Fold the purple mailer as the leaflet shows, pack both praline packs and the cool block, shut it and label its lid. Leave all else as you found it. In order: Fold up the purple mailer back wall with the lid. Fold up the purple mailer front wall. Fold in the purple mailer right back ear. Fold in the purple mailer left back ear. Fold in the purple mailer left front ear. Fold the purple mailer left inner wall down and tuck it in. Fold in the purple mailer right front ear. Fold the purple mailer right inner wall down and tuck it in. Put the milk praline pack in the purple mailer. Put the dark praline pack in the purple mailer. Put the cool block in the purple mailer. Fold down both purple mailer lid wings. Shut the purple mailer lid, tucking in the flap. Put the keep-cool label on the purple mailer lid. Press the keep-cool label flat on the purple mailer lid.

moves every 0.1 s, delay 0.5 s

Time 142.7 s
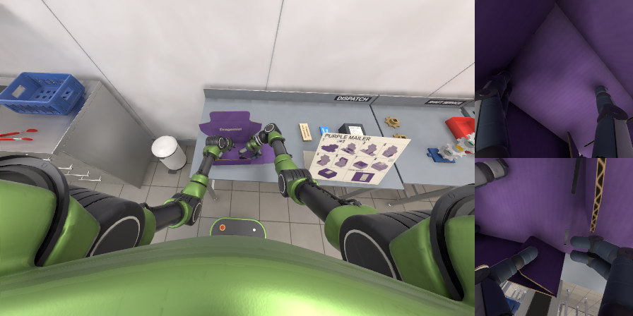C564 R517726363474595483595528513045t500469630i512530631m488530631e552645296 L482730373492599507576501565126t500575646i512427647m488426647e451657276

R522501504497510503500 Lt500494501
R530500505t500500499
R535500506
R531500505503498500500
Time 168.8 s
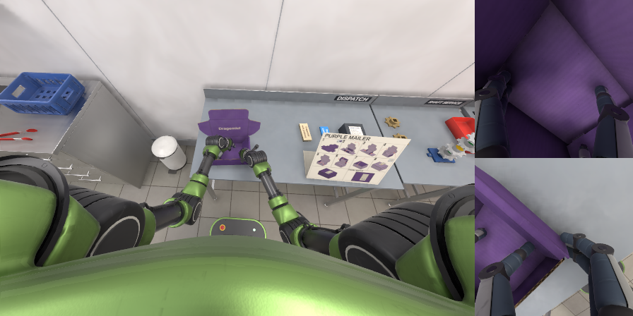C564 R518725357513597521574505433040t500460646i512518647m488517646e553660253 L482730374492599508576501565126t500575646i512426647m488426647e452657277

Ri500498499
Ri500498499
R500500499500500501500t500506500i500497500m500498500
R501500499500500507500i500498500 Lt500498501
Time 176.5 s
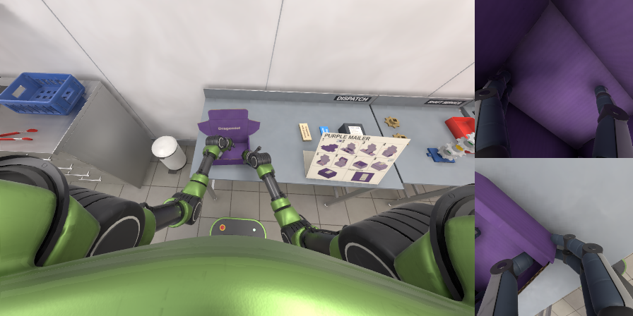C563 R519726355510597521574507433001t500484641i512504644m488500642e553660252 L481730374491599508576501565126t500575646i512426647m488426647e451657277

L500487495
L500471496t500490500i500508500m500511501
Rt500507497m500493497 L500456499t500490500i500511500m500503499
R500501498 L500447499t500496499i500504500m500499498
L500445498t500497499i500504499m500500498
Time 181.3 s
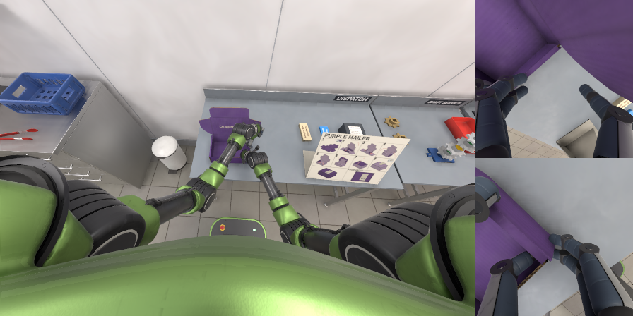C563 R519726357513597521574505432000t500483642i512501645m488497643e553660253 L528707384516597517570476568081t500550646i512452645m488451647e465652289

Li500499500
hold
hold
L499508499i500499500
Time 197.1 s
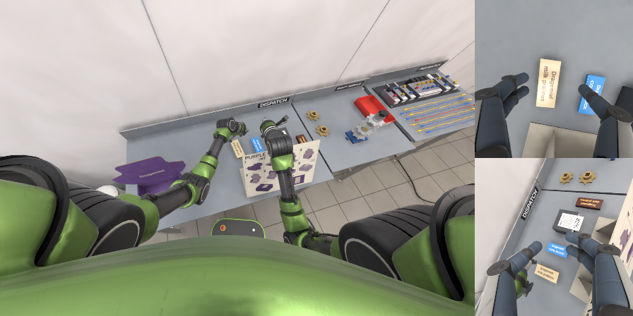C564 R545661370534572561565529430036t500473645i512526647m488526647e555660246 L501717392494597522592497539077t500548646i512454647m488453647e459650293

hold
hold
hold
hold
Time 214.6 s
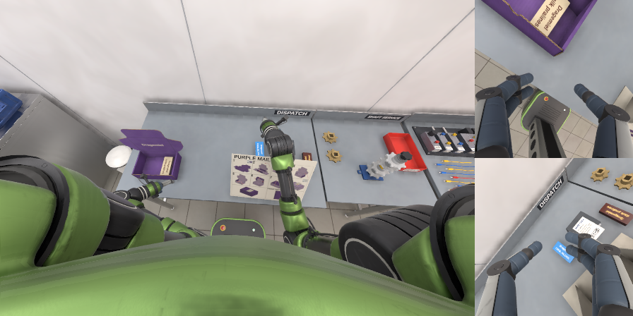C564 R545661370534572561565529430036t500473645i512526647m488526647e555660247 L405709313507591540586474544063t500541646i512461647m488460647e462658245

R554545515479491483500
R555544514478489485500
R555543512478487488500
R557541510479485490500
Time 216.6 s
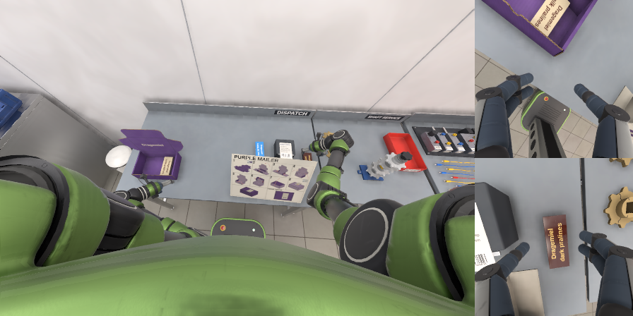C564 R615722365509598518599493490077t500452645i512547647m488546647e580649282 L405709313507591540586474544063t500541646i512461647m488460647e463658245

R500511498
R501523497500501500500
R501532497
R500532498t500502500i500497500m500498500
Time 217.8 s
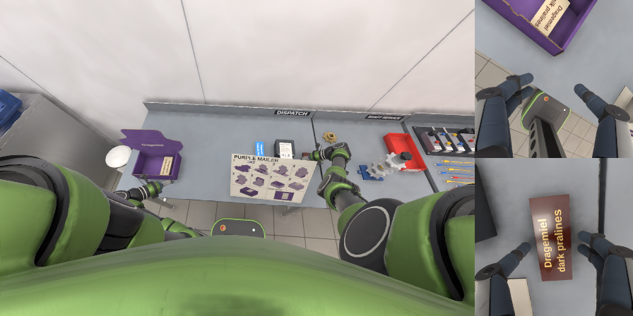C564 R617740360501598517600500491073t500455645i512545647m488545647e588643288 L405709313507591540586474544063t500541646i512461647m488460647e463658244

Rt500503500i500498500m500498500
Rt500504499i500497499m500497499
Rt500507498i500495499m500495499
Rt500510498i500492499m500492499
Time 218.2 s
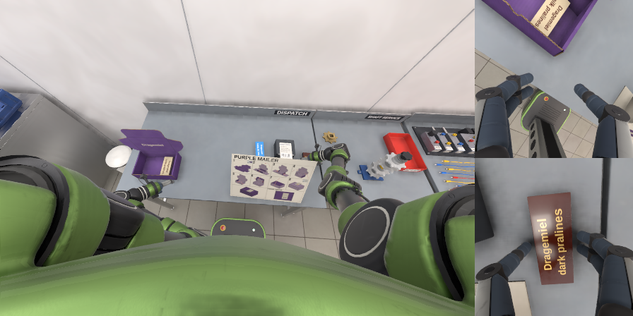C564 R617741360502598517600500491069t500457646i512542647m488543647e589642289 L405709313507591540586474544063t500541646i512461647m488460647e463658245

hold
Ri500492499m500493499
Rm500493499
hold
Ri500493499
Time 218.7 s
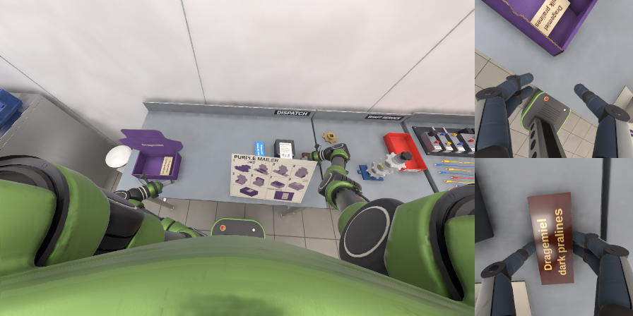C564 R617741360502598517600500491053t500465645i512535646m488535646e589642289 L405709313507591540586474544063t500541646i512461647m488460647e463658245

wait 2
R501478501
R501457502
R501439502
R499433499
R498432497
R498436496
R498453496
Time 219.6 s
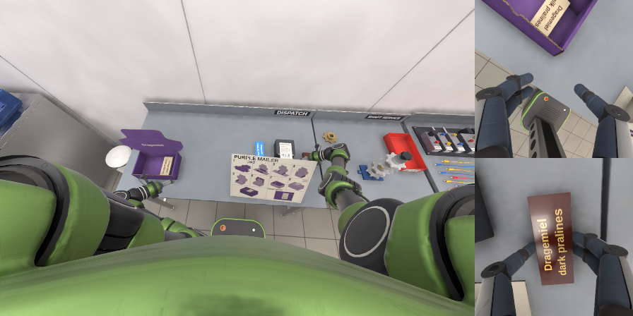C564 R617740360501599517600500491051t500466645i512534646m488534646e588643288 L405709313507591540586474544063t500541646i512461647m488460647e463658244

hold
hold
hold
hold
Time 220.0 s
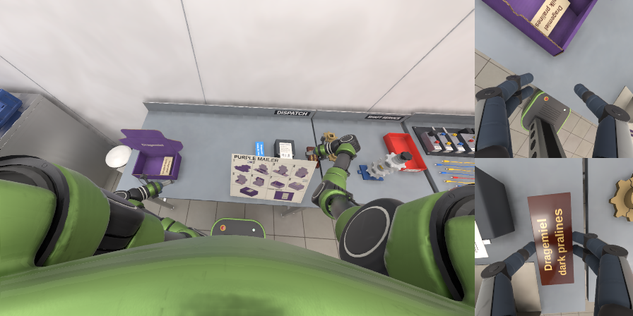C564 R617720361502598518600500490051t500466645i512534646m488534646e583648282 L405709313507591540586474544063t500541646i512461647m488460647e463658245

hold
B502506504
B505516511
B508527519
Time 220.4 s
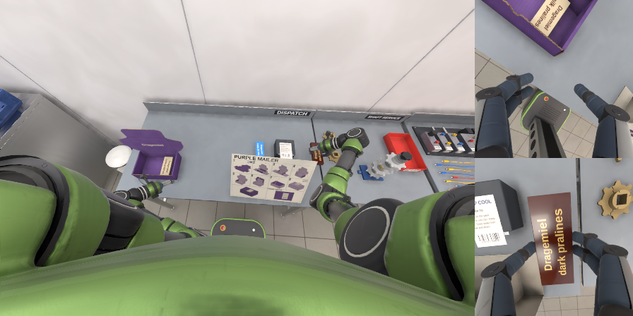C564 R617708360502598517600500490051t500466645i512534646m488534646e582650280 L405709313507591540586474544063t500541646i512461647m488460647e463658245

B511538526
B514548532
B515556537
B516560540
B517563543
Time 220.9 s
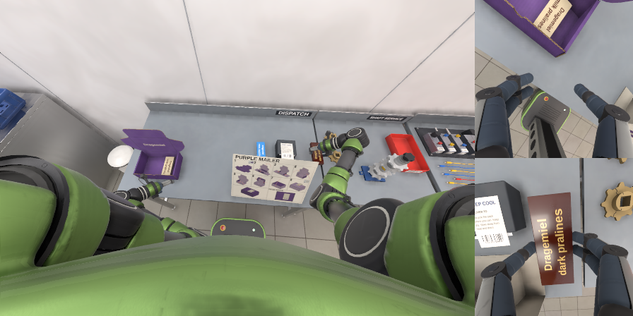C563 R616709361501598517600501491051t500466645i512534646m488534646e579650281 L404709313506591540586475544063t500541646i512461647m488460647e460658246

B518564544
B517563543
B516560541
B515555538
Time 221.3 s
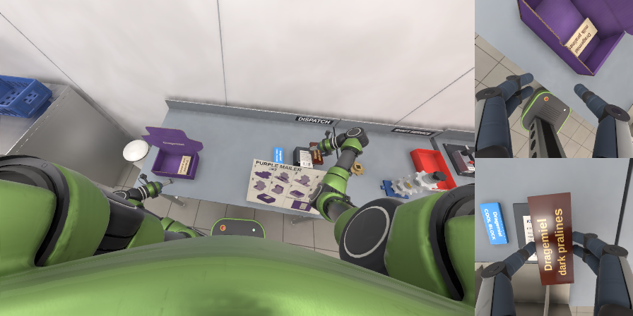C564 R616708360501598517600500491051t500466645i512534646m488534646e580650280 L404709313507591540586474544063t500541646i512461647m488460647e461658245

B513548533
B511538526
B508528519
B505517512
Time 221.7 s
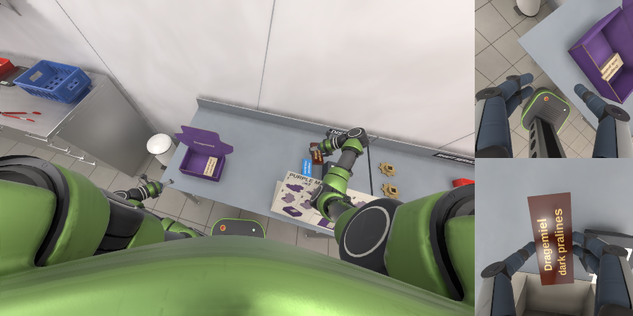C564 R617708360502599517600500490051t500466645i512534646m488534646e582649279 L405709313507591540586474544063t500541646i512461647m488460647e463658244

hold
hold
hold
hold
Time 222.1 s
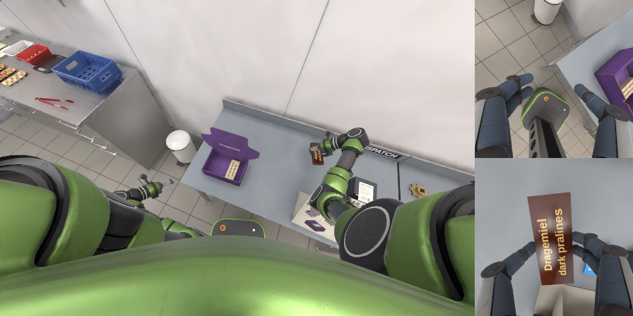C564 R618708359502599517600499490051t500466645i512534646m488534646e584650279 L406710312508591540586474544063t500541646i512461647m488460647e465658244

hold
hold
hold
hold
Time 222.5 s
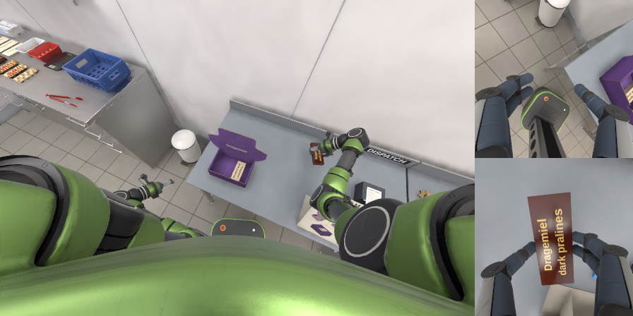C564 R618708360502598517600500490051t500466645i512534646m488534646e583649279 L406709313507591540586474544063t500541646i512461647m488460647e464658244

hold
R479507493495502499500
R457514488489503497500
R438519481485505495500
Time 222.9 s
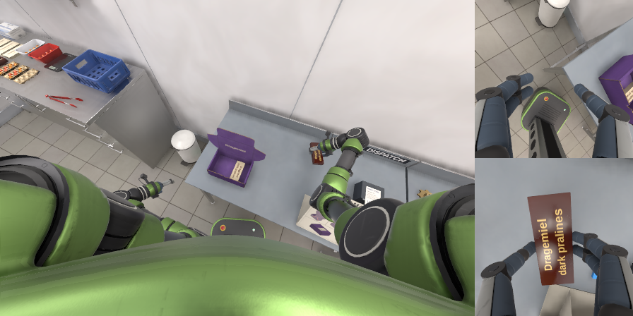C564 R617708360502598517600500491051t500466645i512534646m488534646e582649280 L405709313507591540586474544063t500541646i512461647m488460647e463658245

R432518478484506493500
R430517475485508493500
R431515473487509492500
R432513470489510492500
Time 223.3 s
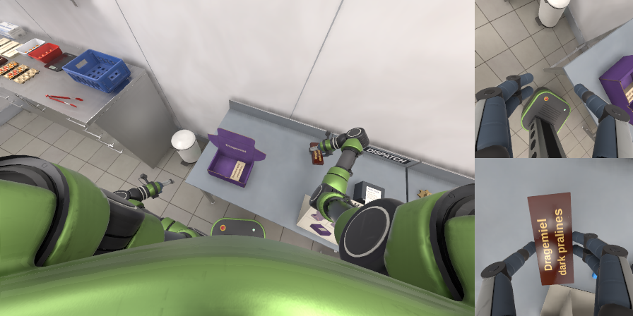C564 R616709360502599516600500490051t500466645i512534646m488534646e581650280 L405709313507591540586474544063t500541646i512461647m488460647e462658245

R433510468490510492500
R434508465491511492500
R435506463493511492500
R436504460495512492500
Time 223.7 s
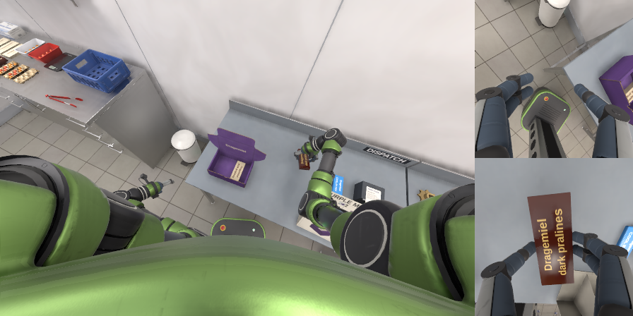C564 R596715353509600499598491485051t500466645i512534646m488534646e570654274 L405709313507591540586474544063t500541646i512461647m488460647e463658244

R438502458497512492500
R439499457500511493500
R438497460503509494500
R436490472508508498500
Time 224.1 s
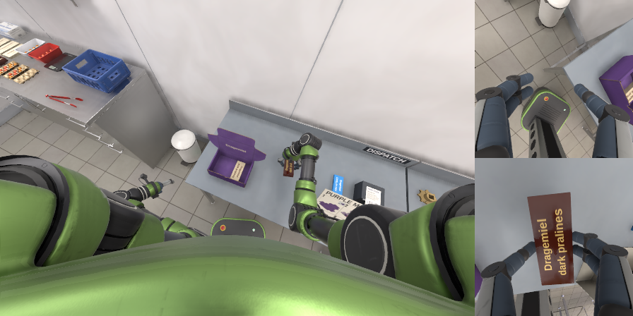C564 R574719344517597485595479475051t500466645i512534646m488534646e560658264 L405709313507591540586474544063t500541646i512461647m488460647e463658245

R435484487512506501500
R436478505514505504500
R437476519515503506500
R437478527514501507500
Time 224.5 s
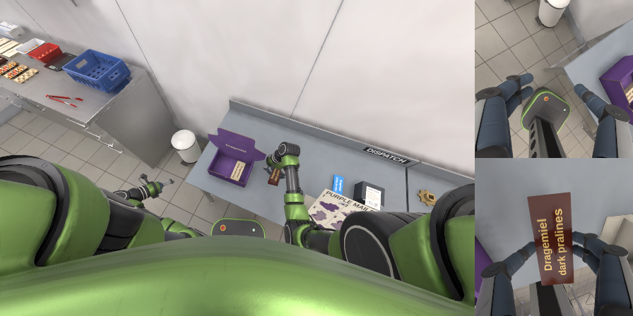C564 R554720331524595478588469464051t500466645i512534646m488534646e556660251 L405709313507591540586474544063t500541646i512461647m488460647e463658245

R436481530513499507500
R434486528511497507500
R432490525510495507500
R431495522509493507500
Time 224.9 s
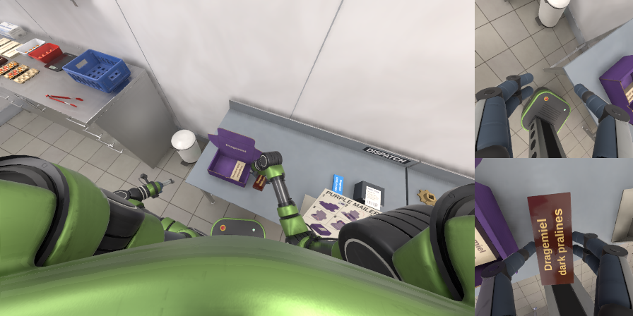C564 R533716326525596487585472455051t500466645i512534646m488534646e557660242 L405709313507591540586474544063t500541646i512461647m488460647e463658245

R432499521508492507500
R438508525507491506500
R448520530506492506500
R467538530505494504500
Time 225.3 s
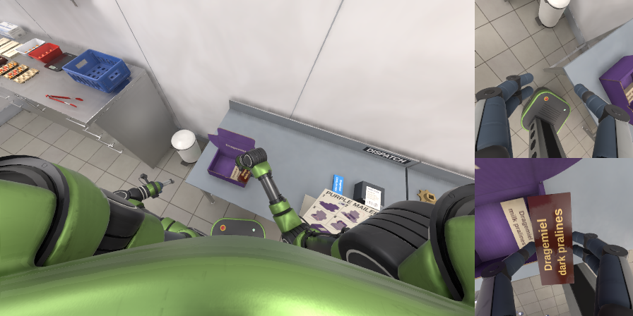C564 R512710335518598501586485451051t500466645i512534646m488534646e554660249 L405709313507591540586474544063t500541646i512461647m488460647e463658245

R485554526503497503500
R498566516
R505568507
R506554501
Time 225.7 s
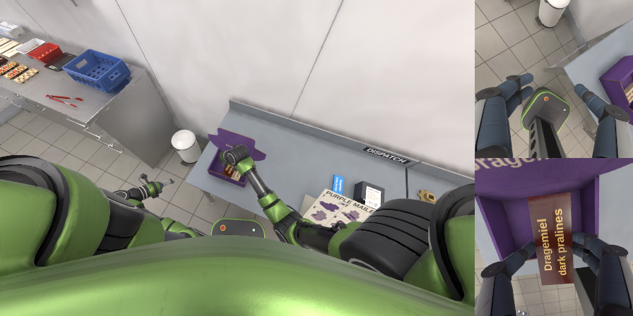C564 R490709344511599511590495458051t500466645i512534646m488534646e547659258 L405709313507591540586474544063t500541646i512461647m488460647e463658245

R506536499
R503519499
R502510499
hold
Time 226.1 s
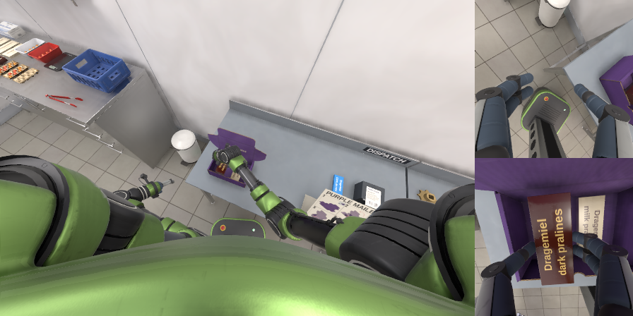C564 R481724352507599515593499462051t500466645i512534646m488534646e542657266 L405709313507591540586474544063t500541646i512461647m488460647e463658245

hold
hold
hold
hold
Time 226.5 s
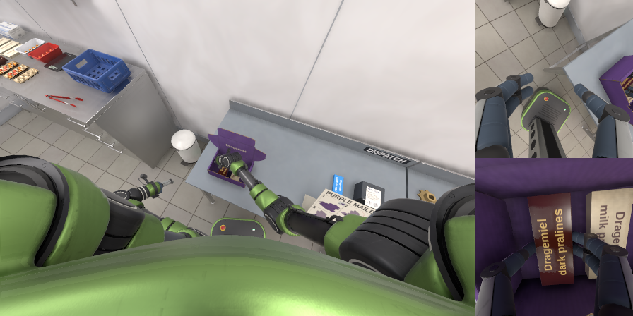C564 R482739353506599516593500462051t500466645i512534646m488534646e540656269 L405709313507591540586474544063t500541646i512461647m488460647e463658245

hold
R502499499
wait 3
Rt500506499i500494499m500495499
Rt500502500i500498500m500498500
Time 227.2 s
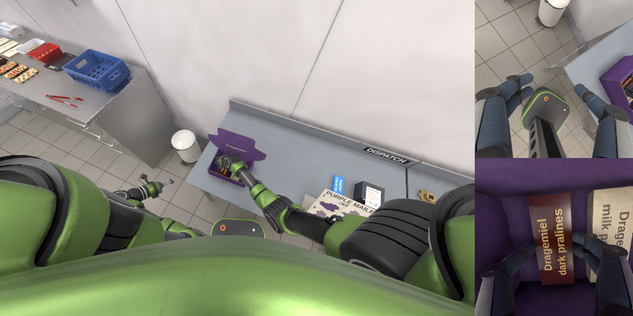C564 R482740353506599516593500462051t500466645i512534646m488534646e540655270 L405709313507591540586474544063t500541646i512461647m488460647e463658245

Rt500499500i500501500m500501500
Rt500498500i500502500m500502500
Rt500497500i500504500m500504500
Rt500496500i500505500m500505500
Ri500504500m500504500
Rt500497500
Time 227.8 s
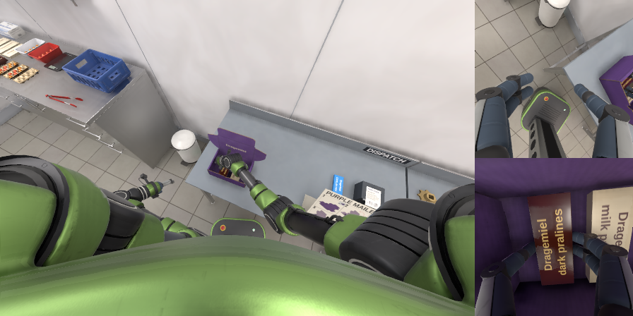C564 R483740353506599516593500462052t500465645i512534646m488534646e540655270 L405709313507591540586474544063t500541646i512461647m488460647e463658245

R501500499
hold
hold
hold
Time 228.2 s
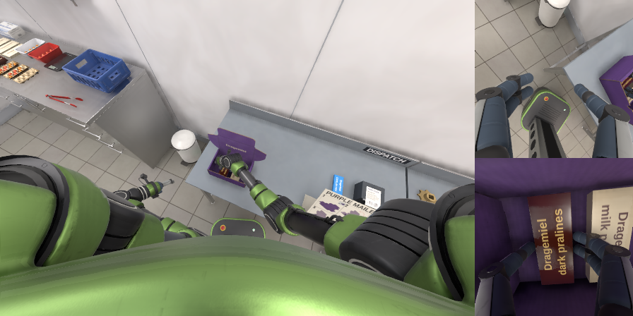C564 R483740353506599516593500462060t500461645i512538646m488538647e540656270 L405709313507591540586474544063t500541646i512461647m488460647e463658245

R501498499
R501487499
R500474499
R498455497
R496441494t500496500i500504500m500504500
R492433488t500492500i500508500m500508500
R490431484501500501500
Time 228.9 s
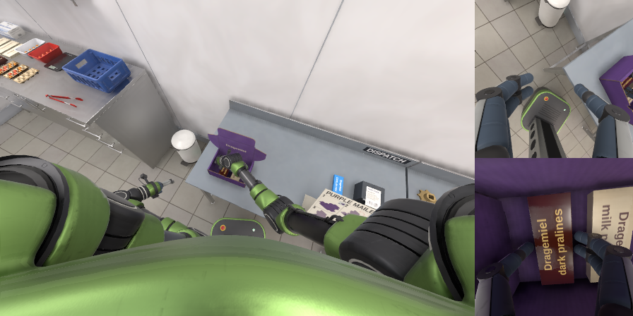C564 R483740353506599516593500462063t500459645i512540646m488540647e540655270 L405709313507591540586474544063t500541646i512461647m488460647e463658245

R488430488502499503500t500495500
R489430496503499505500
R492429507504499506500
R497430516504499506500
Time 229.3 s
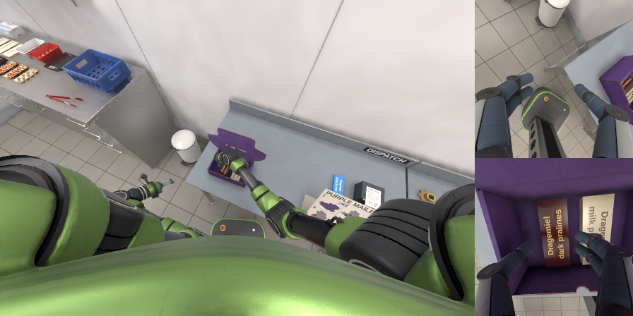C564 R482726352506599516593500462067t500458645i512541646m488541647e542657266 L405709313507591540586474544063t500541646i512461647m488460647e463658245

R504431522505499506500
R510432525506499506500
R517434527507500506500
R523436528507501505500
